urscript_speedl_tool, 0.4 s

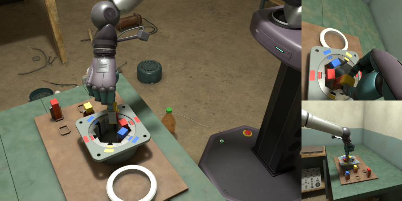R -110 594 662, 0 100 -1, -6 -1 -100, 6, tips 16 32 124, 16 61 125, 6 45 62, -10 43 56, -22 42 51. Camera 736, 0 66 75, 100 0 0

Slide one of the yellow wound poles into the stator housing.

speedl(in_tool([0.000, -0.002, 0.066, 0.00, 0.00, 0.00]), a=5)
rq_move(255)
set_thumb([0.000, 0.000, 0.000])
set_index([0.000, 0.000, 0.000])
set_middle([0.000, 0.000, 0.000])
set_ring([0.000, 0.000, 0.000])
set_little([0.000, 0.000, 0.000])
